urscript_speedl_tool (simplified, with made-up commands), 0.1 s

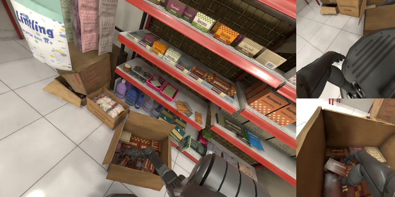R 156 906 200, -16 94 -31, -81 6 59, 52, tips 15 13 124, 24 80 125, 7 80 125, -10 40 66, -21 39 60. L -60 745 -222, 34 93 -16, 44 -31 -85, 96, tips 15 12 123, 21 -106 124, 4 -106 125, -13 -107 122, -28 -104 102. Base. Head -48 29. Camera 1049, 25 70 67, 94 -34 0

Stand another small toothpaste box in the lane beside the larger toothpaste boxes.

right: speedl(in_tool([-0.011, -0.002, 0.031, 0.00, 0.00, 0.00]), a=5)
right: rq_move(116)
right: set_thumb([0.000, 0.000, 0.000])
right: set_index([0.000, 0.000, 0.000])
right: set_middle([0.000, 0.000, 0.000])
right: set_ring([0.000, 0.000, 0.000])
right: set_little([0.000, 0.000, 0.000])
left: speedl(in_tool([0.000, 0.000, 0.000, 0.00, 0.00, 0.00]), a=5)
left: rq_move(0)
left: set_thumb([0.000, 0.000, 0.000])
left: set_index([0.000, 0.000, 0.000])
left: set_middle([0.000, 0.000, 0.000])
left: set_ring([0.000, 0.000, 0.000])
left: set_little([0.000, 0.000, 0.000])
set_base([0.000, 0.000, 0.00])
set_head([0.00, 0.00])
